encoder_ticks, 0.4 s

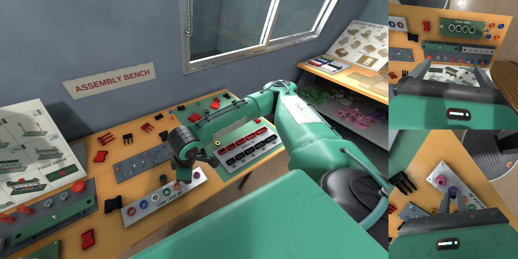R joints 78 38 -95 135 75 -88 37, 358 -109 44, -1 0 -100, -88 48 1, 18. L joints 101 82 -74 127 -71 111 -132, 386 402 286, -1 0 -100, 0 100 0, 110. Torso joints 560. Base. Camera 126 -32 571, 61 -28 -74, -42 -91 0
2932,2477,970,3589,2897,1043,2468,18,3197,2985,1210,3491,1236,3307,547,110,560,0,0,2048

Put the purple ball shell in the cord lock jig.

2914,2478,956,3582,2870,1052,2464,16,3197,2985,1210,3491,1236,3307,547,110,560,0,0,2048
